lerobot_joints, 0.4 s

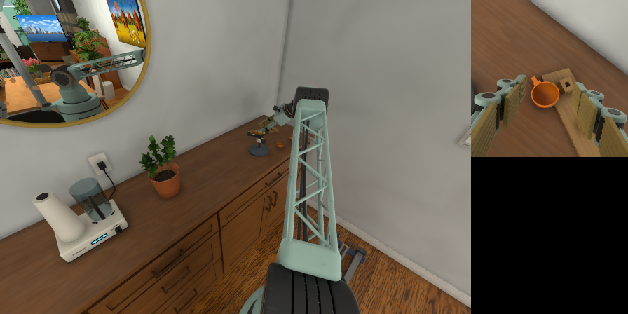R joints 60 75 41 52 62 62, 805 -864 80, 68 20 -70, 47 -86 21, 70. Torso joints 250. Camera 41 149 778, 56 -56 -61, -70 -71 0
{"j1.pos": 59.7, "j2.pos": 75.2, "j3.pos": 41.4, "j4.pos": 51.5, "j5.pos": 62.4, "j6.pos": 61.9, "grip.pos": 40, "t1.pos": 250.2}

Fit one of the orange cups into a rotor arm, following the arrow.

{"j1.pos": 59.9, "j2.pos": 75.8, "j3.pos": 41.2, "j4.pos": 53.0, "j5.pos": 62.6, "j6.pos": 59.5, "grip.pos": 40, "t1.pos": 250.3}
